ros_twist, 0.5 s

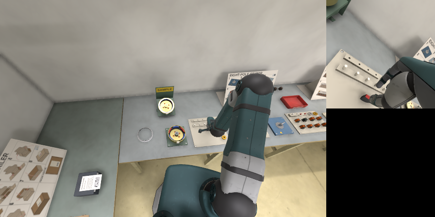R 520 -22 893, 7 -9 -99, 100 4 7, 9, tips 15 30 125, 16 64 126, 6 44 74. Base. Head 14 55. Camera 10 190 1758, 56 14 -82, 24 -97 0

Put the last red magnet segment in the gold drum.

twist: {linear: {x: 0.033, y: -0.059, z: -0.059}, angular: {x: -0.19, y: 0.03, z: 0.11}}
gripper: {position: 0.009}
thumb: {thumb_x: 0.000, thumb_y: 0.000, thumb_z: 0.000}
index: {index_x: 0.000, index_y: 0.000, index_z: 0.000}
middle: {middle_x: 0.000, middle_y: 0.000, middle_z: 0.000}
cmd_vel: {linear: {x: 0.000, y: 0.000}, angular: {z: 0.000}}
head: {pan: 0.00, tilt: 0.00}
